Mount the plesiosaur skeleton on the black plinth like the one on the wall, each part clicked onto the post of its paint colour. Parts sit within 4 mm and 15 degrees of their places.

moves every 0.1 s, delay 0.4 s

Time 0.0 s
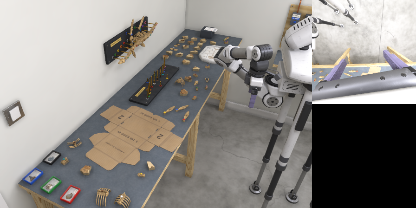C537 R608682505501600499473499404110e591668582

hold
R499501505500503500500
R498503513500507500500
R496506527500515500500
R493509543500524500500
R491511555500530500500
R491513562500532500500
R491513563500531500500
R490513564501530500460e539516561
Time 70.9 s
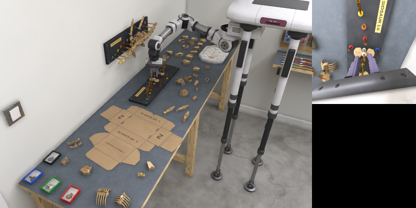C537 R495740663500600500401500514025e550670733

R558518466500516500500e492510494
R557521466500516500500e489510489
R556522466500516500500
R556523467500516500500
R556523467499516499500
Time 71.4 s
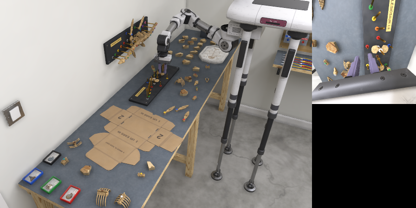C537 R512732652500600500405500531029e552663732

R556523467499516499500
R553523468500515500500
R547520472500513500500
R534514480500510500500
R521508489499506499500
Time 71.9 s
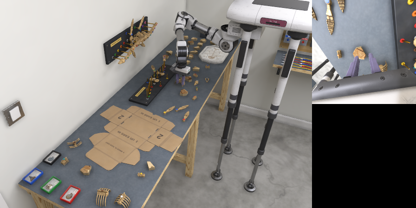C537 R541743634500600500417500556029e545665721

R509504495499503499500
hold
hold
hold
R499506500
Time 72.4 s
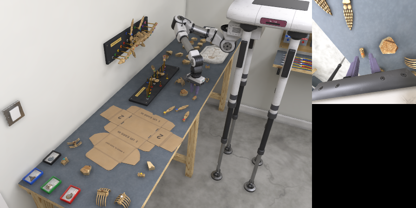C537 R561752621500600500430500571029e538665704

R498513500500499500500
R498518500
R499519500
R500518500
R500515500
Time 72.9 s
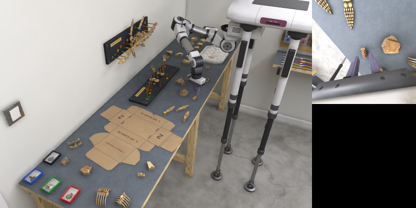C537 R562754621501600500430501572029e538666703

R500510500
R500505500
R500502500
hold
R500501500500500500471
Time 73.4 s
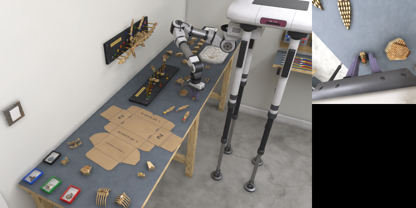C537 R561763621501600500430501571029e536671701

hold
hold
hold
hold
hold
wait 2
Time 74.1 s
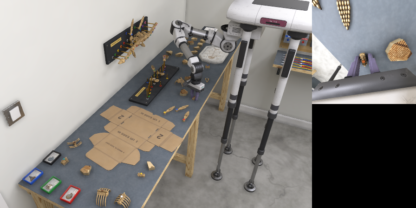C537 R561763621500600500430500571018e536672701

R501496500
R501486499
R500478500
R500475500
R500481500
R500490500
hold
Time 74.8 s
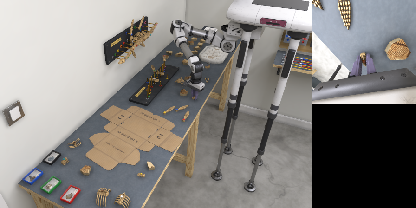C537 R561761621501600500430501571014e536671701

hold
hold
R497494500500499500500
R491487502500498500500
R475482507500494500500
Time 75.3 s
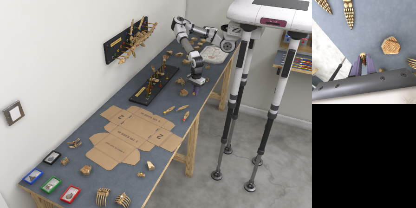C537 R562753621501600500430501571014e538667703

R459482512500490500500
R446482515500487500500
R440483516500486500500
R438484517500485501500
R438484518500485501500
R437484517500485501500
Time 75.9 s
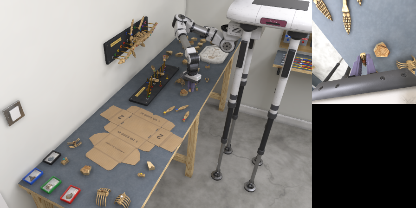C537 R552747623501600500424501565014e540665710

R437485517500484500500
R437486517501484500500
R438487517501485501500
R444491515500486501500
R452496513500488501500
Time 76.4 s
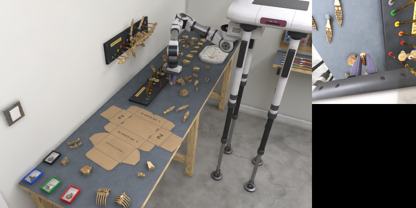C537 R524739632500600499411501546014e544666720

R469503509500492501500
R485508504500496501500
R495507501
hold
hold
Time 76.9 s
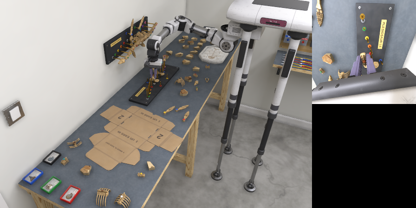C537 R492733642501600499402501520014e542670717

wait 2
R500502499500499500500
R500505499499498500500
R500507500499498500500
R500507500
R501505500
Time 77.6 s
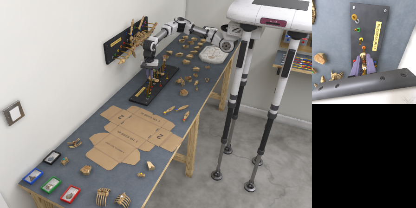C537 R488735643500600499401500517014e541672716

hold
hold
hold
R500505500
R500510500
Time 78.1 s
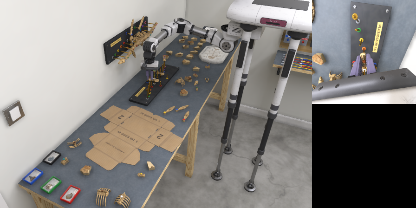C537 R488738643500600498401500515014e541674717

R500514500
R500519500
R500520500
R500518500
R500512500
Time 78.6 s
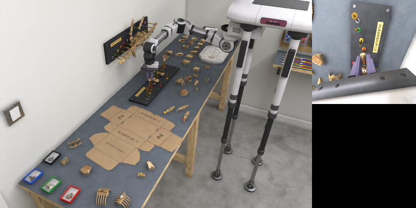C537 R488739643499600498401500515014e540674717

R500505500
R500501500
R500499500
hold
hold
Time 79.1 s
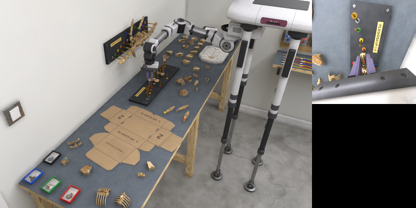C537 R488739643499600498401500515014e540674717

hold
R500498500
hold
hold
R500500500500500500500
hold
hold
hold
R500500500500500500510
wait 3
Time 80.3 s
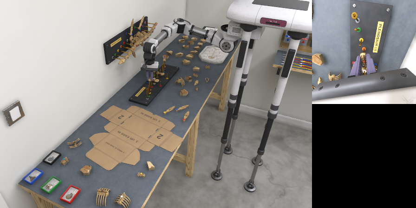C537 R488739643500600499401500515014e540674717

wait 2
R500497500
R500489500499500500500
R501480498
R505473492500501500500
R511474483500503500500
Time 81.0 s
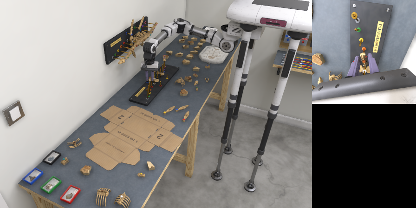C537 R488739643500600499401500515024e540674717

R521485469500505500500
R529499458500507500500
R534509451500509500500
R535514449500509500506
R536517448500509500500
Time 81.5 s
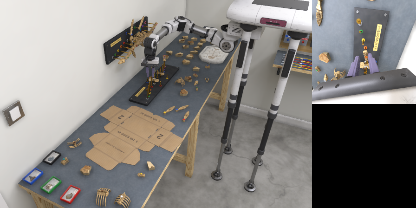C537 R490729640500600498401500516024e541669715

R535519448500509500500
R535520449500509500500
R535520449500509500500
R535520449500509499500
R535520449500509500500
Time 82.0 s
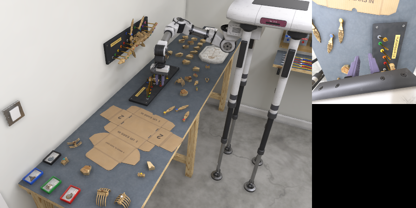C537 R506733615500600499405500530030e537668701

R535520449500509500500
R535520450500509500500
R533519453500508500500
R528517459500507500500
R520512471499505500500
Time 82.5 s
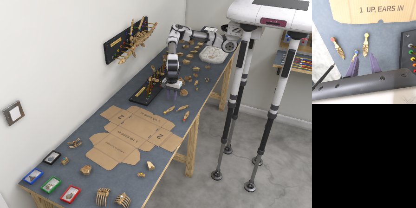C537 R523743589500600499411500546030e534672677

R512507483499503500500
R505503493
hold
hold
R500500500500500500500
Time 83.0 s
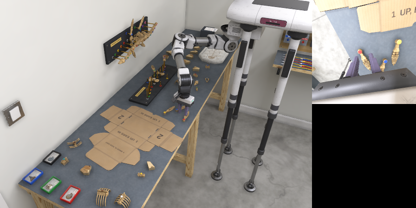C537 R538752566501600500418500557030e537677655

R500502500
R499508500
R499514500
R499518500
R500518500
R500516500
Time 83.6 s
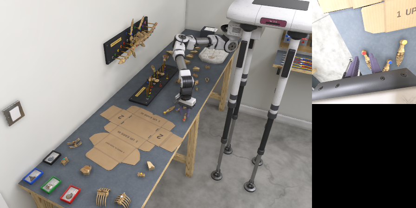C537 R539753564500600500419501558030e538678653

R500513500
R500508500
R500504500
hold
R500501500500501500470
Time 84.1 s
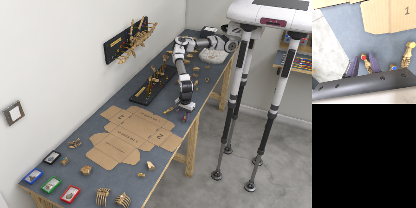C537 R539760564501600500418501558030e537682652

hold
hold
hold
hold
hold
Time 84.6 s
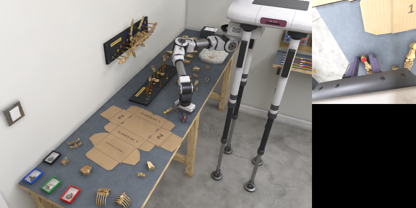C537 R539763564500600500419501558030e537683652

R499498500
R499489500
R500479500
R500475500
R500479500
R500488500
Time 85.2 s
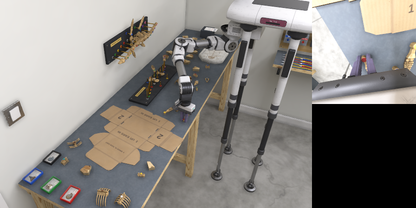C537 R539763564500600500419501559015e537683652

hold
hold
hold
R500492500
R500483501
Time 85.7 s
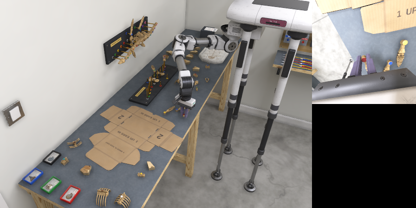C537 R539753564500600500419501559015e537678653

R497472507500502500500
R494467516500505500500
R488468531500511500500
R482475545500516500500
R478484555500520500500
R477489559501521499500
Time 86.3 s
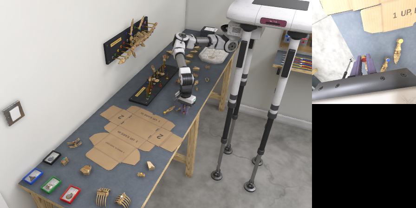C537 R539747565500600500419501559015e538675655

R477492560501521499500
R477493560501521500500e502496557
R477495560500521500500e504503558
R477496559500521500500e508502556
R476497559500521500500e512499552
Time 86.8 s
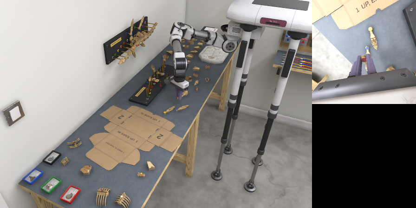C537 R530736588500600499439501579015e536665678

R477498559501522500500e516495549
R477499560501522499500
R477501560501521500500
R477506558500520500500
R479513553500518500500
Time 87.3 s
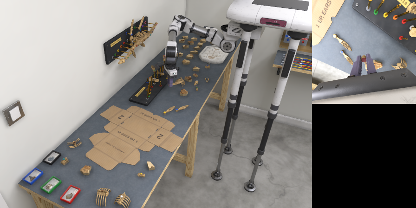C537 R519733619500600499472501596015e540664707

R484523539500514500500
R490531523501509500500
R496530510
R499522503
R500511500
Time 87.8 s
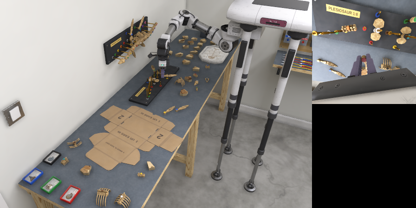C537 R508735649500600499509501600015e550664728

R501505500
hold
R500500500
hold
R500502500
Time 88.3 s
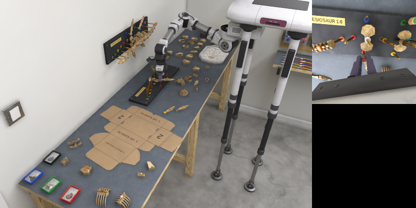C537 R506747655500600500517500599015e550669731

R500504500
R500507500
R500507500
R500505500
hold
hold
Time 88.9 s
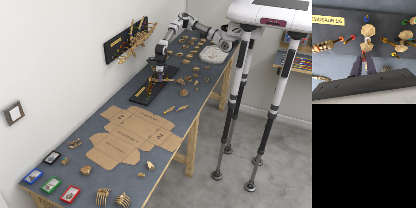C537 R506748655500600500517500599015e550669731

hold
R500505500
R500510500
R500514500
R500520500500500500500
R500520500
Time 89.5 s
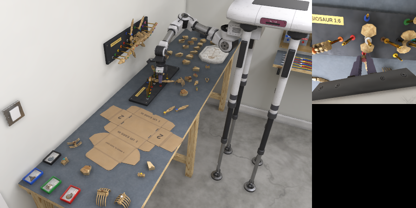C537 R506750655500600500517500599015e549670731

R500519500
R500512500
R500505500
R500502500
R500499500
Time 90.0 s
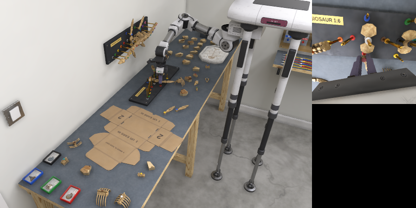C537 R506751655499600500517500599015e549671731

hold
hold
hold
hold
hold
R500499500500500500511
